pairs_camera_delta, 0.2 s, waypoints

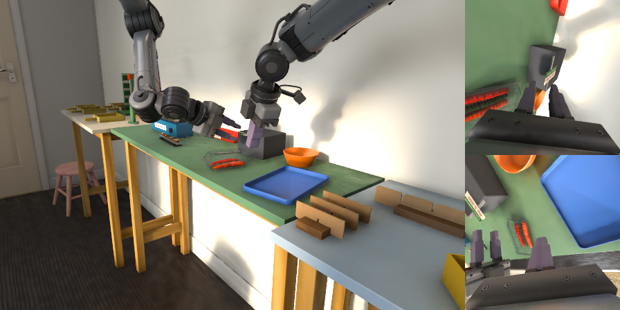R 52 -33 760, -17 79 59, 38 60 -71, 0. L 2 -71 912, 73 32 60, 37 -93 4, 28. Base. Camera 276, 1 -96 -28

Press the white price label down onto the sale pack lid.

R: position x=+0 y=+0 z=+0 | L: position x=-3 y=-1 z=+6 rotation rx=+1.9 ry=-0.3 rz=-3.1 | base forward=+0 left=+0 turn_left=+0.0
